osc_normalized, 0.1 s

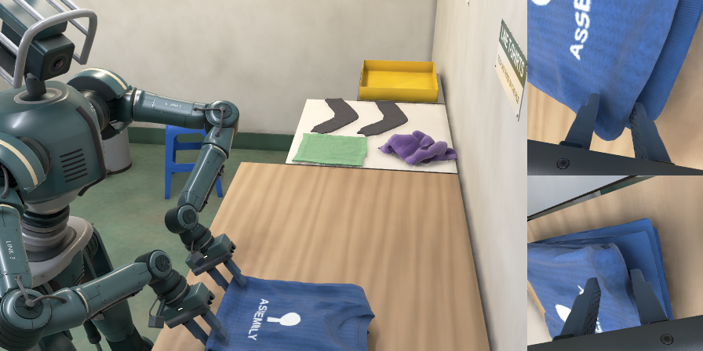R 465 -162 891, 57 6 -82, -82 -5 -57, 34. L 451 31 888, 57 4 -82, -82 -8 -57, 34. Base. Camera 873 -1180 1836, -24 86 -46, 97 26 -2

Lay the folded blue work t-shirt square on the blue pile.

[-0.034, -0.006, 0.007, 0.000, 0.021, 0.001, 0.38, -0.030, -0.007, 0.007, -0.014, 0.014, -0.001, 0.39, 0.000, 0.000, 0.000]
